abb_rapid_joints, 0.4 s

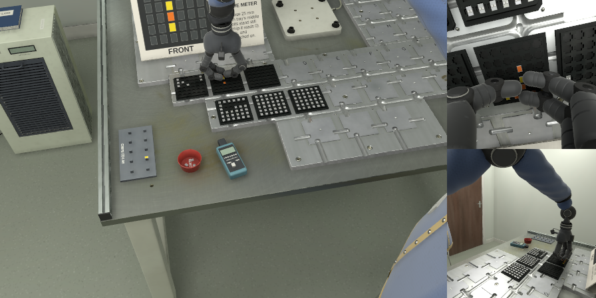R joints 120 31 -126 87 -71 26 112, 873 -259 32, 0 0 -100, 86 50 0, 0, tips 0 -11 159, 15 11 161, -15 7 160. Torso joints 509. Base. Camera 195 644 1046, 39 -50 -77, -82 -58 -3
MoveAbsJ [119.5,30.6,-126.0,86.7,-71.4,26.0,112.2], vmax, fine, tool0;
g_MoveTo 0.0;
Set_thumb [0.0,-11.1,158.7];
Set_index [15.2,10.8,160.5];
Set_middle [-15.2,7.4,159.7];
Set_torso [508.7];
Set_base [0.0,0.0,0.0];

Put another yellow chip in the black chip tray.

MoveAbsJ [119.2,30.6,-126.0,86.7,-71.3,25.8,112.2], vmax, fine, tool0;
Set_thumb [0.0,-9.5,157.9];
Set_index [15.2,8.4,159.4];
Set_middle [-15.2,7.2,159.7];
